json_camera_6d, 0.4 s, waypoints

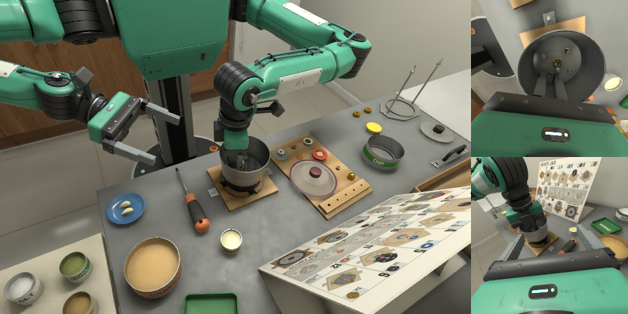R -147 -39 523, 92 38 8, -23 71 -67, 110. L -8 8 638, -6 67 74, 8 74 -67, 15. Base. Camera 550, 6 -67 -74
{"right": {"position": [-0.147, -0.039, 0.523], "rotation": [0.306, -0.598, -0.741, -0.232, 0.708, -0.667], "gripper": 0.110}, "left": {"position": [-0.008, 0.008, 0.638], "rotation": [0.995, -0.018, 0.096, 0.078, 0.742, -0.666], "gripper": 0.015}, "base": [0.000, 0.000, 0.000]}

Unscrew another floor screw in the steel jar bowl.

{"right": {"position": [-0.147, -0.039, 0.523], "rotation": [0.307, -0.598, -0.740, -0.232, 0.707, -0.668], "gripper": 0.110}, "left": {"position": [-0.009, 0.011, 0.643], "rotation": [0.803, 0.472, -0.364, -0.593, 0.576, -0.562], "gripper": 0.015}, "base": [0.000, 0.000, 0.000]}
